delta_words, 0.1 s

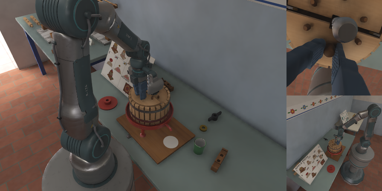R -18 661 744, 5 100 1, 61 -2 -79, 18. Base. Camera 904, -1 66 75, 100 2 0

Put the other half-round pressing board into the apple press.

R right 1 down 11 away 2 tipnear 2 tipleft 2 close 18 B500500500
